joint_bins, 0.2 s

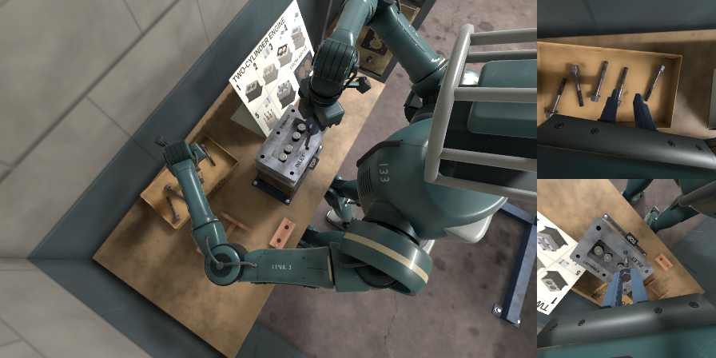R joints 109 15 -72 108 -66 102 -137, 310 4 331, 1 5 -100, -83 56 2, 16. L joints 77 34 -77 70 -105 75 18, 622 202 93, 25 -12 -96, -31 -95 4, 25. Torso joints 355. Base. Camera 230 339 898, 17 -27 -95, -86 -52 -1

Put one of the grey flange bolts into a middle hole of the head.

136 128 117 127 136 124 102 0 124 125 125 120 125 120 115 59 128 128 128 128
